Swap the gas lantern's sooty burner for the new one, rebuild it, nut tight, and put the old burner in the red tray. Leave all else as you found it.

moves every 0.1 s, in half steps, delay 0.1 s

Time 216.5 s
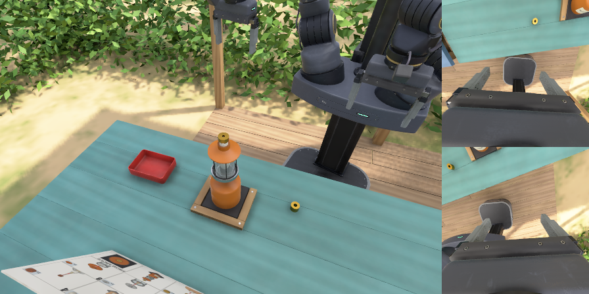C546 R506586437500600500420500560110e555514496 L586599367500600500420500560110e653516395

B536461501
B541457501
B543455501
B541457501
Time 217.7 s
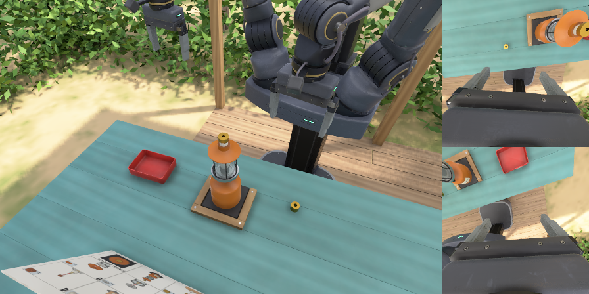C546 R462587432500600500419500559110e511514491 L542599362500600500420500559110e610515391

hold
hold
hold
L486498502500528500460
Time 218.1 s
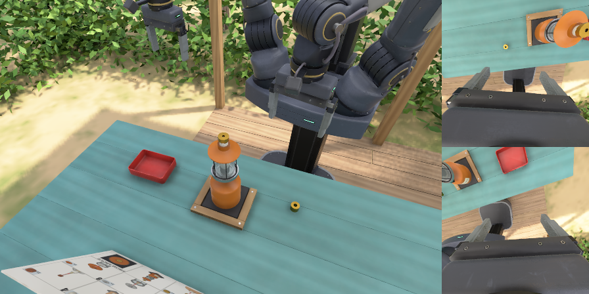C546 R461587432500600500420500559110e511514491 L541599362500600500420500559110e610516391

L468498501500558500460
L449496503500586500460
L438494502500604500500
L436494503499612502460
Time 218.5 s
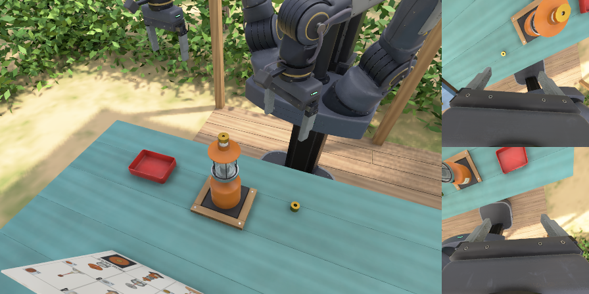C546 R461587432500600500420500559110e511514491 L531598362501600500463500593089e603519386

L433496503499616502460
L435498504499614502467
L434502502500614500500
L434504502500616500500
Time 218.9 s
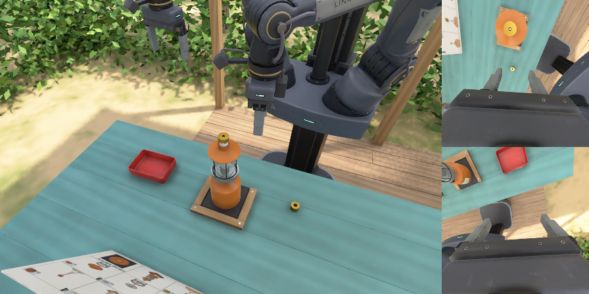C546 R461587432500600500420500559110e511514491 L519598363500600500535500594050e595523382

L436508503499614502500
L437516504499614502500
L442522504499612502500
L455522504500592500500
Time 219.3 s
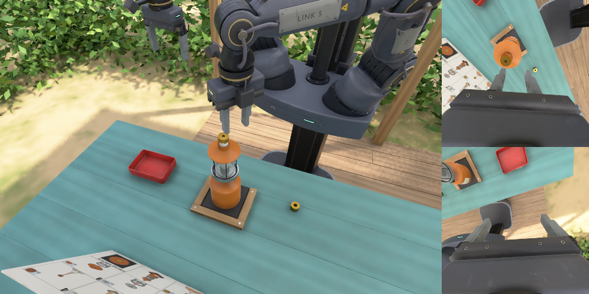C546 R461587432500600500420500559110e511514491 L503601363500600500596500528041e580534375

L470518500500566500500
L487512500499536502500
L497504501
hold
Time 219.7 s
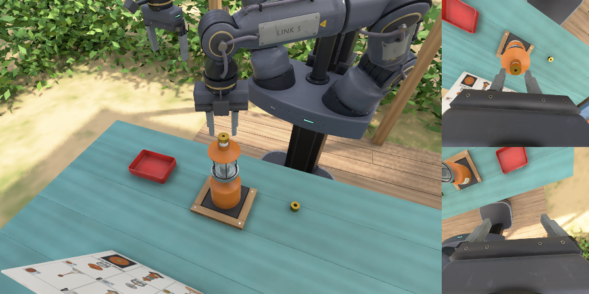C546 R461587432500600500420500559110e511514491 L499604363500600500600500497041e576538374

hold
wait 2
L504498500
L506498501
hold
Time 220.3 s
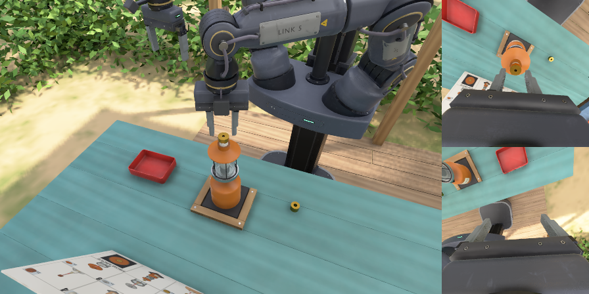C546 R461587432500600500420500559110e511514491 L499604363500600500600500497041e577538374

hold
hold
L502510501
L503524504
L503528504
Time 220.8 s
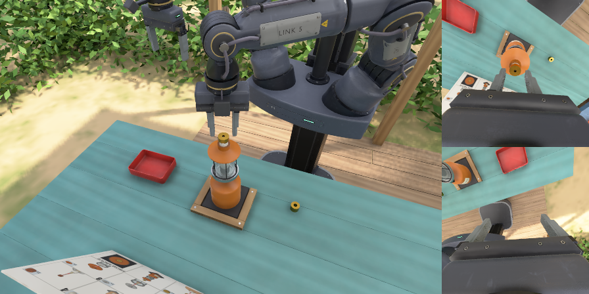C546 R461587432500600500420500559110e511514491 L499607363500600500600500497041e577538373

L504522502500500500460
L503512499500500500460
L503504499500500500460
hold
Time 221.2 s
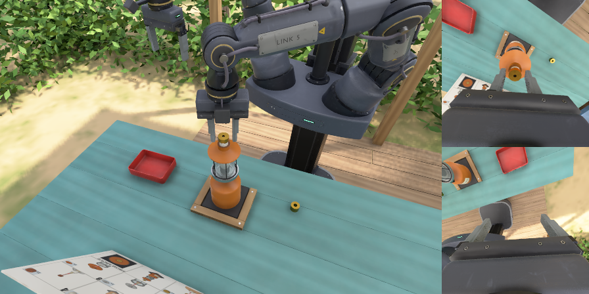C546 R461587432500600500420500559110e511514491 L499610363500600500600500497041e576539373

L504498502500500500461
L504498502
L504498502500492500500
L504498502500454500500
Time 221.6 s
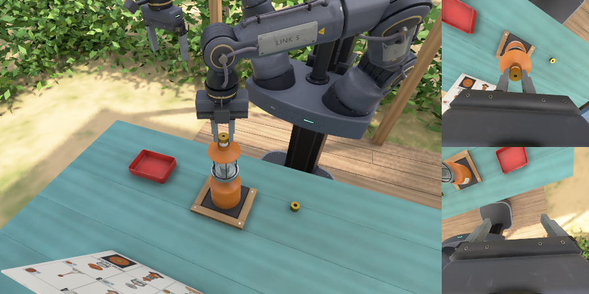C546 R461587432500600500420500559110e511514491 L499610363500600500600500499025e576539373

L504498502500410500500
L504498502500386500500
L504498502500384500500
L504498500500384500500
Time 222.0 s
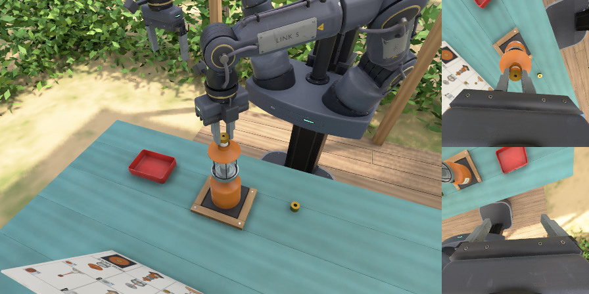C546 R461587432500600500420500559110e511514491 L499610363500600500576500565025e575537377

L504498500500382500500
L504498502500380500500
L504498502500382500500
L504498502500384500500
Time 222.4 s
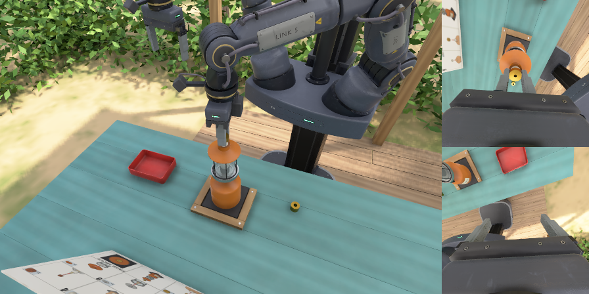C546 R461587432500600500420500559110e511514491 L499610363500600500502500600025e573534382

L504498502500384500500
L504498502500382500500
L504498502500382500500
L504498502500380500500
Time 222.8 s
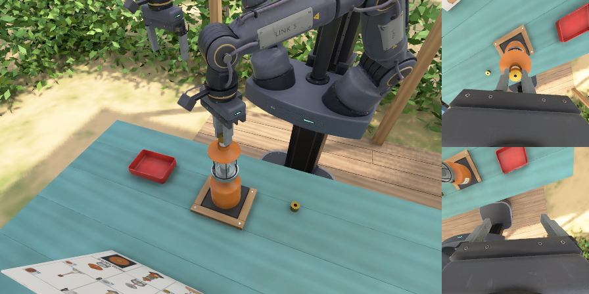C546 R461587432500600500420500559110e511514491 L499610363500600500427500568025e572533387

L504498502500382500500
L504498502500384500500
L504498502500382500500
L504498502500384500500
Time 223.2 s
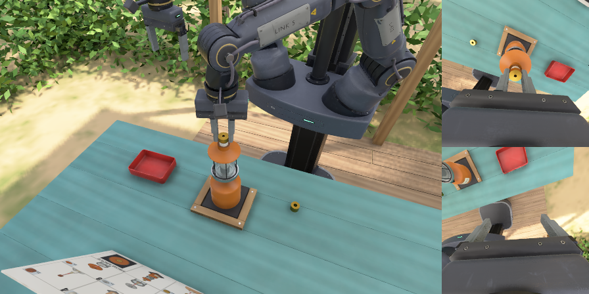C546 R461587432500600500420500559110e511514491 L499610363500600500401500490025e569531393

L504498502500384500500
L504498502500384500500
L504496502500384500500
L504496502500382500500
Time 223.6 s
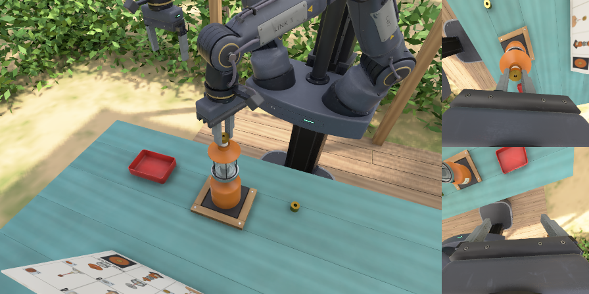C546 R461587432500600500420500559110e511514491 L499610363500600500440500420025e567531398

L504496502500388500500
L504496502500428500500
hold
L504496502500496500500
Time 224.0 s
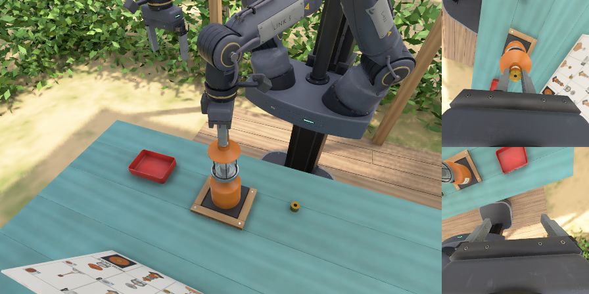C546 R461587432500600500420500559110e511514491 L499610363500600500489500401025e565531402

hold
hold
L504498500500500500512
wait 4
L502498501
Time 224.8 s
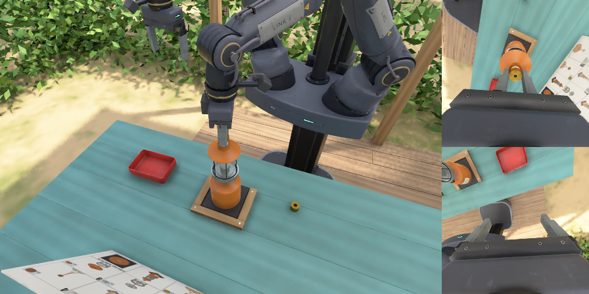C546 R461587432500600500420500559110e511514491 L499610363500600500489500401037e565531402

L502498501500508500500
L503498499500548500500
L503498499500590500500
L503498499500612500500
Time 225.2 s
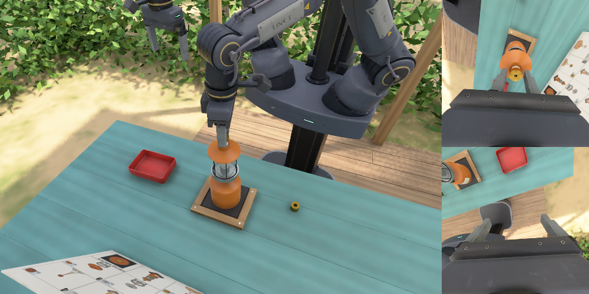C546 R461587432500600500420500559110e511514491 L499610363500600500467500405037e566531400

L504500500500616500500
L504498500500618500500
L504498502500616500500
L502498501500618500500
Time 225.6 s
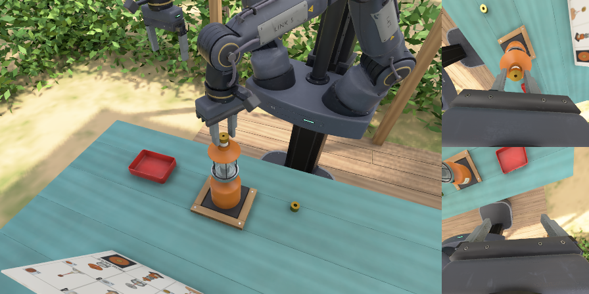C546 R461587432500600500420500559110e511514491 L499610363500600500408500461037e569531394

L502500501500616500500
L503498499500616500500
L504498500500616500500
L504498502500620500500
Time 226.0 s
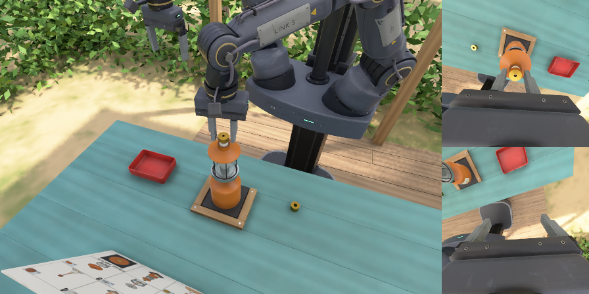C546 R461587432500600500420500559110e511514491 L499610363500600500410500543037e571532388

L502500501500616500500
L503498499500616500500
L503498499502618501500
L504498502500618500500
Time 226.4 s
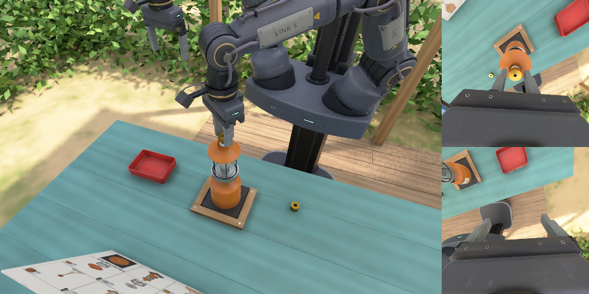C546 R461587432500600500420500559110e511514491 L499610363500600500473500596037e573534383

L504500502500616500500
L504500502500620500500
L503498499500618500500
L502498501500620500500
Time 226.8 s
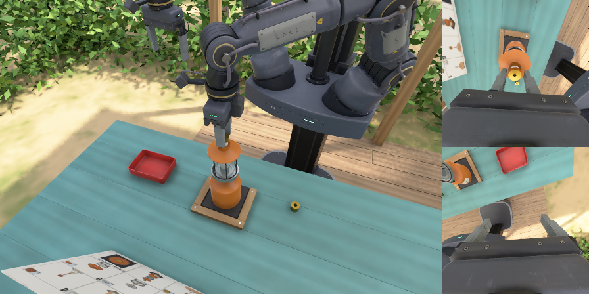C546 R461587432500600500420500559110e511514491 L499610363500600500553500585037e575536378

L502498501500618500500
L502500501500618500500
L502500501500616500500
L504498502500618500500
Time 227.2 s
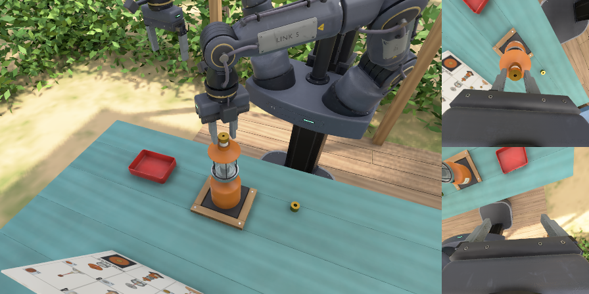C546 R461587432500600500420500559110e511514491 L499610363500600500599500515037e576539374

L504498502500616500500e507520474
L504498500500618500500
L503500499500608500463
L502498501500572500500
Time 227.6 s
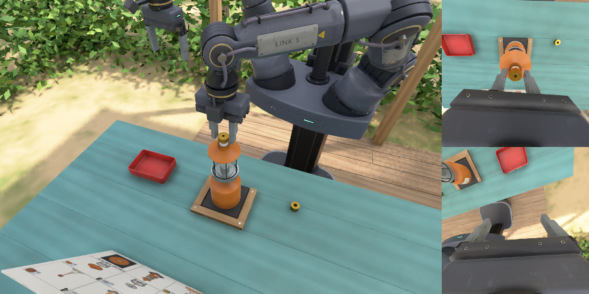C546 R461587432500600500420500559110e511514491 L499610363500600500578499437037e577542369

hold
hold
hold
hold
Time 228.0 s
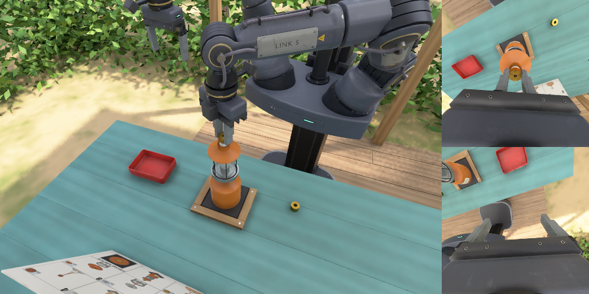C546 R461587432500600500420500559110e511514491 L499610363500600500562499422025e577543369

L504498502500492500500
L504498502500454500500
L504498502499410502500
L502498501499388502500
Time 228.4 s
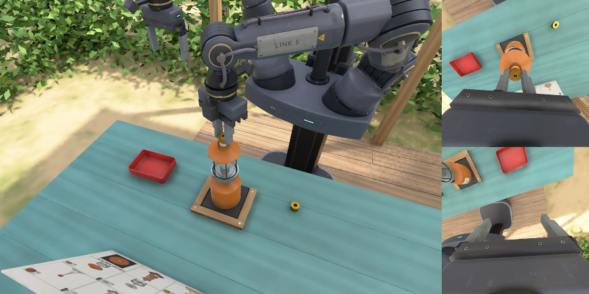C546 R461587432500600500420500559110e511514491 L499610363500600500572499431025e577542369

L503498499500384500500
L504498500500382500500
L504498500500384500500
L504498500500384500500
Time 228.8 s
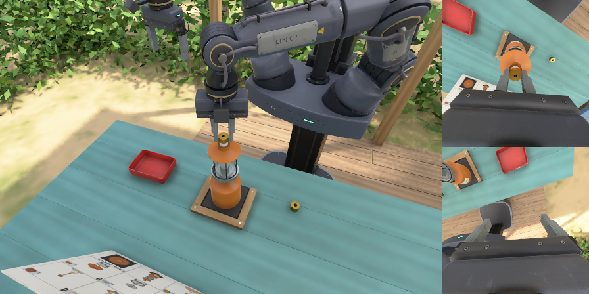C546 R461587432500600500420500559110e511514491 L499610363500600500599500516025e576538375

L504498500500380500500
L504498500500384500500
L504498502500382500500
L504498502500382500500
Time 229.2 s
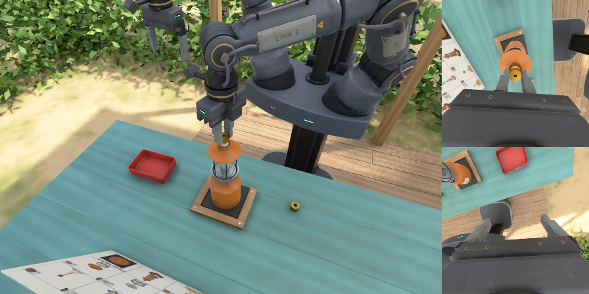C546 R461587432500600500420500559110e511514491 L499610363500600500554500584025e574535379

L504498500500382500500
L504498500500384500500
L504498502500382500500
L504498502500380500500
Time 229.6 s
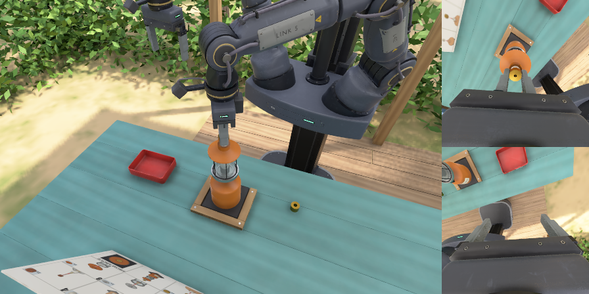C546 R461587432500600500420500559110e511514491 L499609363500600500473500596025e573533384

L504498502500380500500
L504498502500384500500
L504498502500382500500
L504498502500382500500
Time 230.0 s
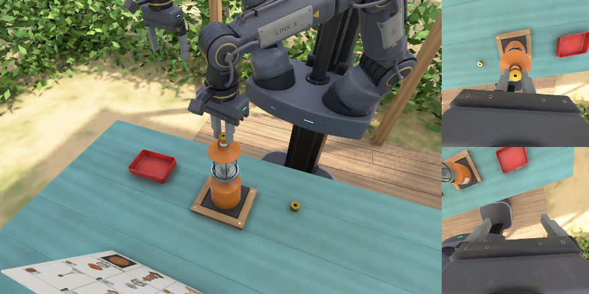C546 R461587432500600500420500559110e511514491 L499609363500600500410500543025e571532390

L504498502500380500500
L504498502500382500500
L504498502500384500500
L504498502500384500500
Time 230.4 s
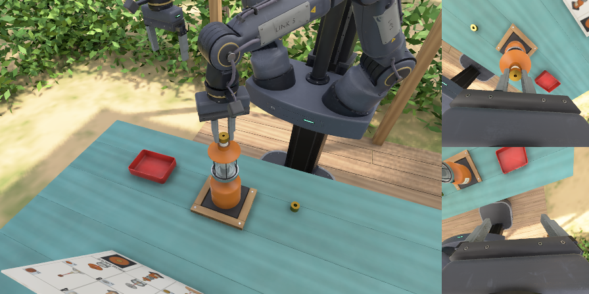C546 R461587432500600500420500559110e511514491 L499609363500600500408500461025e568531395

L504498502500382500500
L504498502500380500500
L504498502500388500500
L504498502500428500500
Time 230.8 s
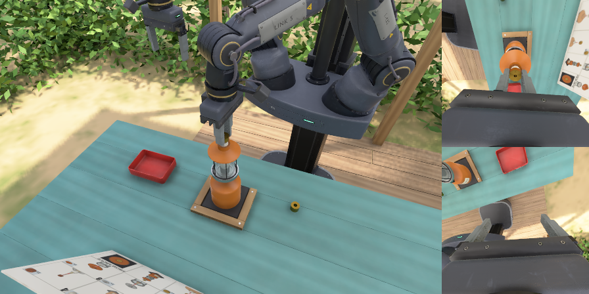C546 R461587432500600500420500559110e511514491 L499609363500600500468500405025e566531401

L504498502500470500500
hold
hold
L504498502500502500512
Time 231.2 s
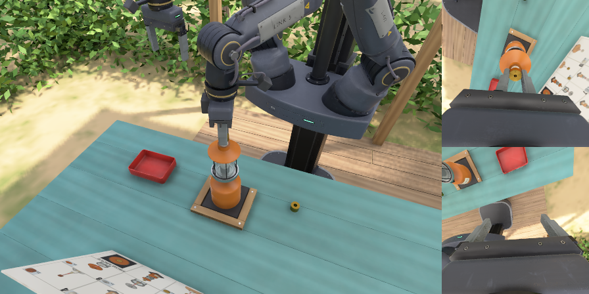C546 R461587432500600500420500559110e511514491 L499609363500600500490500401025e565531402

hold
hold
L503498499
L503498499500508500500
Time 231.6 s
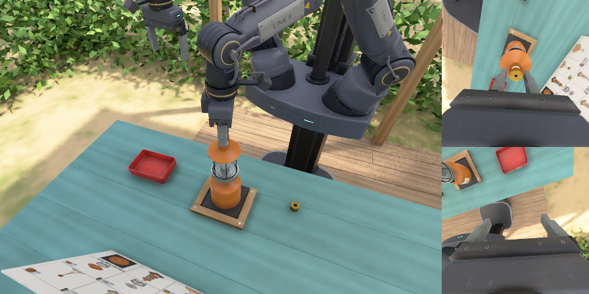C546 R461587432500600500420500559110e511514491 L499609364500600500489500401037e565531402

L503500499500546500500
L503498499500590500500
L503498499500614500500
L504498500500616500500
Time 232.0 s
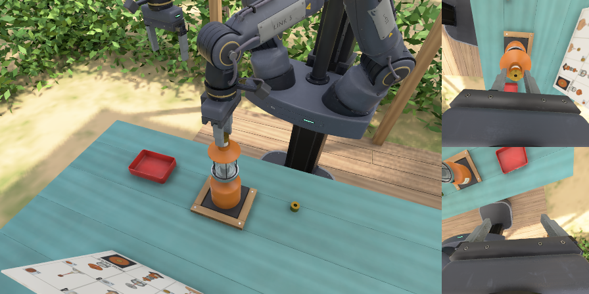C546 R461587432500600500420500559110e511514491 L499609363500600500441500419037e567531398

L504498502500620500500
L503498499500618500500
L503500499500616500500
L502500501500618500500
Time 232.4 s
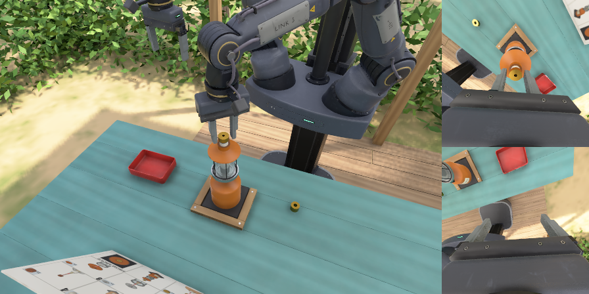C546 R461587432500600500420500559110e511514491 L499609363500600500400500492037e570531393

L504498502500618500500
L504498500500618500500
L504498500500618500500
L502498501500616500500
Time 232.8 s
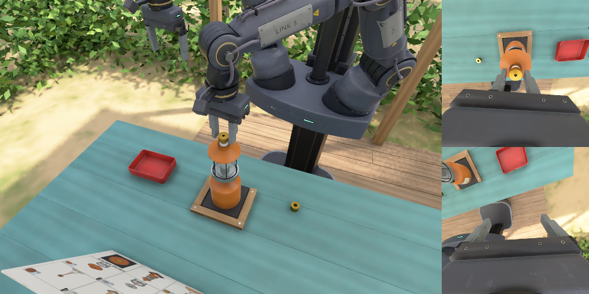C546 R461587432500600500420500559110e511514491 L499609363500600500428500569037e572532387

L502498501500616500500
L502500501500618500500
L504500502500616500500
L504498500500618500500
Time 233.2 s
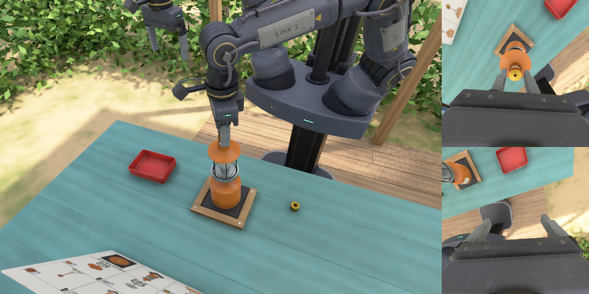C546 R461587432500600500420500559110e511514491 L499609363500600500504500600037e574534382

L503498499500616500500
L502498501500618500500
L502498501500618500500
L504498502500618500500
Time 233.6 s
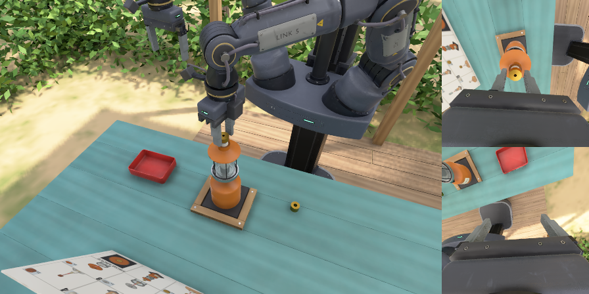C546 R461587432500600500420500559110e511514491 L499609363500600500570500572037e575536378

L504500502500618500500
L504500502500616500500e505518473
L502500501500618500500
L503498499500618500500
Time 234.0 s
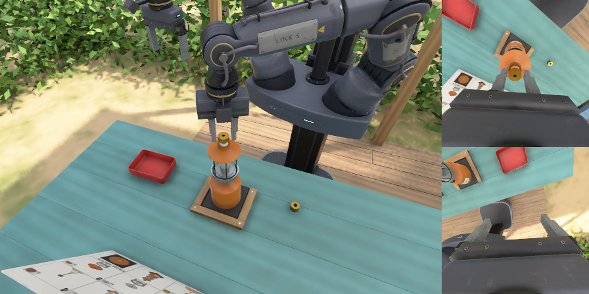C546 R461587432500600500420500559110e511514491 L499609363500600500599500484037e576540372

L503498499500618500500
L504498502500610500463
L502500501500572500500
hold
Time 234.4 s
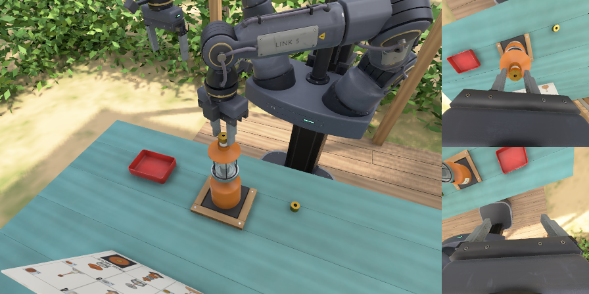C546 R461587432500600500420500559110e511514491 L499609363500600500564500423028e577542369

L503498499499504502500
L502498501499492502500
L502498501500454500500
L502498501500410500500
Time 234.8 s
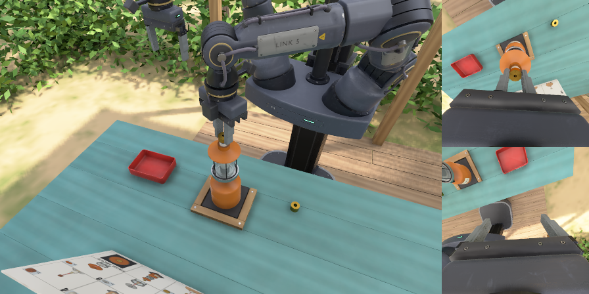C546 R461587432500600500420500559110e511514491 L499609363500600500572500431025e577542370

L502498501499388502500
L503498499499382502500
L503498499500382500500
L504498500500380500500
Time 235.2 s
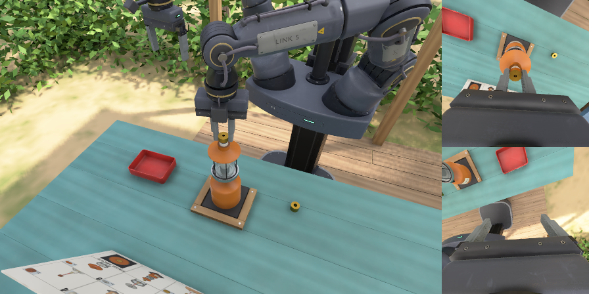C546 R461587432500600500420500559110e511514491 L499609363500600500600500505025e576539374

L504498500499380502500
L504498500500382500500
L504498500500382500500
L504498500500384500500
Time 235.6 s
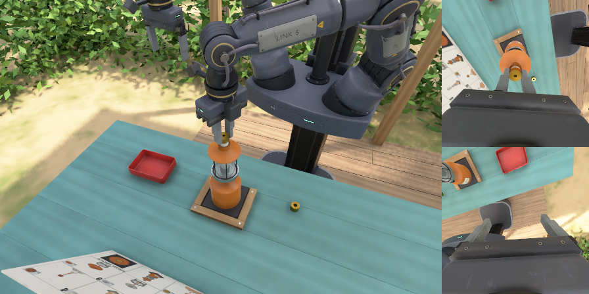C546 R461587432500600500420500559110e511514491 L499609363500600500561500579025e575536378

L504498500500384500500
L504498502500380500500
L504498502500384500500e493494519
L504498502500382500500
